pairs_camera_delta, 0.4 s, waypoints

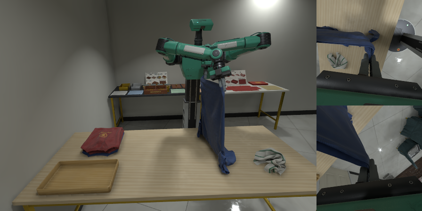R 372 -92 960, 12 97 -19, 81 -21 -55, 3. L 366 -224 1318, -2 97 23, -3 -23 97, 4. Base. Camera 797, -3 -94 -35

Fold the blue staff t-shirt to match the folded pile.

R: position x=-49 y=+45 z=+14 rotation rx=+0.2 ry=-1.0 rz=-0.6 grip=-3 | L: position x=-48 y=+44 z=+14 rotation rx=-0.1 ry=-0.7 rz=+1.9 grip=+1 | base forward=+0 left=+0 turn_left=+0.0
